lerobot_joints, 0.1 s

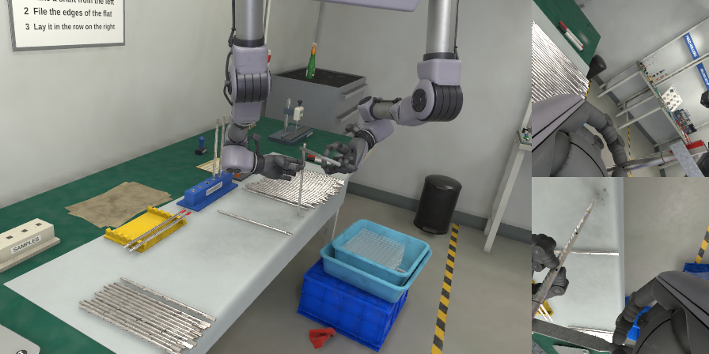R joints -23 2 100 55 -104 82, 155 -79 238, -27 96 9, -25 2 -97, 0, tips 16 34 109, 21 52 110, 5 45 62, -12 43 55, -28 40 51. L joints 1 -7 50 79 -76 -27, 240 -61 178, -54 -84 -3, -82 52 24, 0, tips 15 -37 108, 21 -53 109, 5 -45 63, -12 -43 55, -28 -40 51. Torso joints 739. Base. Camera -938 417 646, 89 -27 -38, -24 -96 11
{"right_j1.pos": -22.7, "right_j2.pos": 2.0, "right_j3.pos": 100.1, "right_j4.pos": 55.3, "right_j5.pos": -103.9, "right_j6.pos": 82.0, "right_grip.pos": 0, "right_thumb_x.pos": 15.5, "right_thumb_y.pos": 33.8, "right_thumb_z.pos": 109.2, "right_index_x.pos": 21.3, "right_index_y.pos": 51.7, "right_index_z.pos": 109.8, "right_middle_x.pos": 5.0, "right_middle_y.pos": 44.6, "right_middle_z.pos": 62.4, "right_ring_x.pos": -11.8, "right_ring_y.pos": 43.0, "right_ring_z.pos": 55.4, "right_little_x.pos": -27.7, "right_little_y.pos": 39.9, "right_little_z.pos": 51.2, "left_j1.pos": 0.6, "left_j2.pos": -7.1, "left_j3.pos": 50.2, "left_j4.pos": 79.4, "left_j5.pos": -76.5, "left_j6.pos": -27.4, "left_grip.pos": 0, "left_thumb_x.pos": 15.4, "left_thumb_y.pos": -37.0, "left_thumb_z.pos": 107.9, "left_index_x.pos": 21.4, "left_index_y.pos": -53.1, "left_index_z.pos": 109.0, "left_middle_x.pos": 5.0, "left_middle_y.pos": -44.5, "left_middle_z.pos": 63.0, "left_ring_x.pos": -11.8, "left_ring_y.pos": -42.9, "left_ring_z.pos": 55.2, "left_little_x.pos": -27.8, "left_little_y.pos": -40.4, "left_little_z.pos": 50.7, "t1.pos": 738.9, "forward.pos": 0.0, "left.pos": 0.0, "turn_left.pos": 0.0}

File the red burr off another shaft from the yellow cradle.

{"right_j1.pos": -22.6, "right_j2.pos": 0.1, "right_j3.pos": 100.5, "right_j4.pos": 53.3, "right_j5.pos": -104.1, "right_j6.pos": 81.7, "right_grip.pos": 0, "right_thumb_x.pos": 20.7, "right_thumb_y.pos": 52.0, "right_thumb_z.pos": 99.0, "right_index_x.pos": 20.3, "right_index_y.pos": 37.3, "right_index_z.pos": 98.4, "right_middle_x.pos": 5.0, "right_middle_y.pos": 44.6, "right_middle_z.pos": 62.4, "right_ring_x.pos": -11.8, "right_ring_y.pos": 43.0, "right_ring_z.pos": 55.4, "right_little_x.pos": -27.7, "right_little_y.pos": 39.9, "right_little_z.pos": 51.2, "left_j1.pos": 0.9, "left_j2.pos": -6.9, "left_j3.pos": 49.2, "left_j4.pos": 79.6, "left_j5.pos": -76.3, "left_j6.pos": -27.9, "left_grip.pos": 0, "left_thumb_x.pos": 18.5, "left_thumb_y.pos": -52.4, "left_thumb_z.pos": 100.5, "left_index_x.pos": 20.5, "left_index_y.pos": -39.9, "left_index_z.pos": 99.5, "left_middle_x.pos": 5.0, "left_middle_y.pos": -44.0, "left_middle_z.pos": 63.6, "left_ring_x.pos": -11.6, "left_ring_y.pos": -42.4, "left_ring_z.pos": 55.6, "left_little_x.pos": -27.6, "left_little_y.pos": -40.5, "left_little_z.pos": 50.7, "t1.pos": 738.5, "forward.pos": -0.2, "left.pos": 0.1, "turn_left.pos": 0.0}
